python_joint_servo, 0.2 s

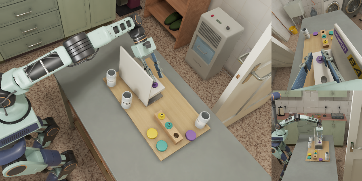R joints 22 58 46 69 94 -89 117, 671 -186 174, 7 -74 -67, -99 -10 0, 37. Torso joints 339. Base. Camera 110 -702 1142, 36 42 -83, 83 -55 8
arm.servo_j([0.386, 1.016, 0.808, 1.200, 1.647, -1.547, 2.047])
arm.gripper.move(0.037)
torso.move(0.339)
base.move(0.000, 0.000, 0.000)

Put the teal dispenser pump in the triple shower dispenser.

arm.servo_j([0.496, 0.958, 0.857, 1.267, 1.602, -1.462, 1.939])
